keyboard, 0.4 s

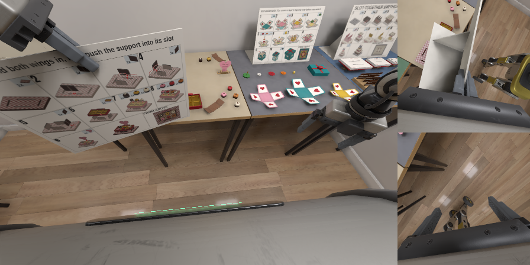R 396 370 217, 0 100 0, 87 0 -50, 110. L -222 154 265, 39 91 17, 39 0 -92, 3. Base. Head -5 58. Camera 1343, 0 85 53, 100 0 0

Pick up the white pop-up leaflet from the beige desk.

L> x3 B -58 0 0.0
